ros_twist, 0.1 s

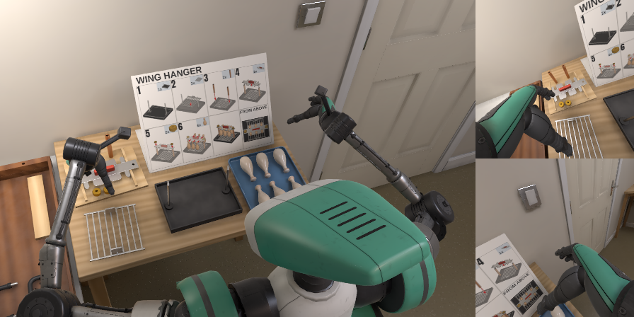R 595 -273 208, 65 39 -65, 51 -86 -1, 96, tips 15 -12 123, 21 106 124, 4 106 125, -13 107 122, -28 104 102. L 550 321 177, -9 -20 -98, -97 -21 13, 96, tips 15 12 123, 23 -106 124, 6 -106 125, -10 -40 66, -21 -39 60. Base. Camera -262 342 1166, 59 -29 -76, -36 -93 8

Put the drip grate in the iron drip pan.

right_twist: {linear: {x: 0.000, y: 0.000, z: 0.000}, angular: {x: 0.00, y: 0.00, z: 0.00}}
right_gripper: {position: 0.096}
right_thumb: {thumb_x: 0.000, thumb_y: 0.000, thumb_z: 0.000}
right_index: {index_x: 0.000, index_y: 0.000, index_z: 0.000}
right_middle: {middle_x: 0.000, middle_y: 0.000, middle_z: 0.000}
right_ring: {ring_x: 0.000, ring_y: 0.000, ring_z: 0.000}
right_little: {little_x: 0.000, little_y: 0.000, little_z: 0.000}
left_twist: {linear: {x: 0.011, y: -0.007, z: -0.004}, angular: {x: 0.27, y: 0.05, z: -0.53}}
left_gripper: {position: 0.096}
left_thumb: {thumb_x: 0.000, thumb_y: 0.000, thumb_z: 0.000}
left_index: {index_x: 0.000, index_y: 0.000, index_z: 0.000}
left_middle: {middle_x: 0.000, middle_y: 0.000, middle_z: 0.000}
left_ring: {ring_x: 0.000, ring_y: 0.000, ring_z: 0.000}
left_little: {little_x: 0.000, little_y: 0.000, little_z: 0.000}
cmd_vel: {linear: {x: 0.000, y: 0.000}, angular: {z: 0.00}}
